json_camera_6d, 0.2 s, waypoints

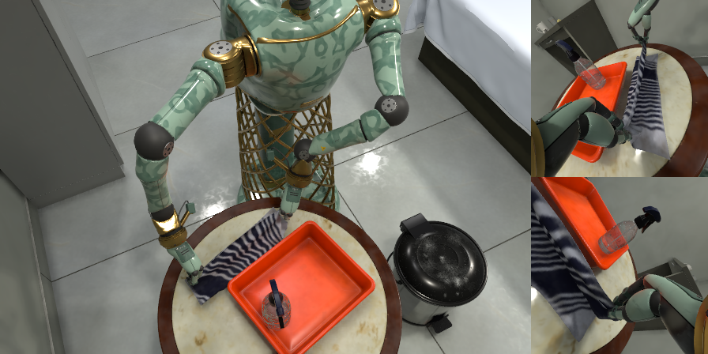R -178 243 1084, -9 68 73, 64 60 -48, 0, tips 13 36 105, 18 44 106, 3 40 106. L 45 89 1170, -15 36 92, 11 -92 38, 0, tips 15 -35 105, 17 -45 106, 4 -37 105. Camera 1607, -4 -55 -83
{"right": {"position": [-0.178, 0.243, 1.084], "rotation": [0.763, -0.420, 0.491, 0.639, 0.601, -0.479], "gripper": 0.000, "thumb": [0.013, 0.036, 0.105], "index": [0.018, 0.044, 0.106], "middle": [0.003, 0.040, 0.106]}, "left": {"position": [0.045, 0.089, 1.170], "rotation": [-0.983, -0.153, -0.098, 0.105, -0.919, 0.379], "gripper": 0.000, "thumb": [0.015, -0.035, 0.105], "index": [0.017, -0.045, 0.106], "middle": [0.004, -0.037, 0.105]}}

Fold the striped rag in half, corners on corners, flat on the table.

{"right": {"position": [-0.168, 0.250, 1.067], "rotation": [0.763, -0.419, 0.492, 0.642, 0.578, -0.504], "gripper": 0.001, "thumb": [0.014, 0.049, 0.101], "index": [0.017, 0.035, 0.103], "middle": [0.004, 0.035, 0.103]}, "left": {"position": [0.055, 0.091, 1.156], "rotation": [-0.966, -0.259, 0.010, 0.242, -0.887, 0.394], "gripper": 0.000, "thumb": [0.014, -0.048, 0.100], "index": [0.016, -0.033, 0.102], "middle": [0.004, -0.034, 0.104]}}
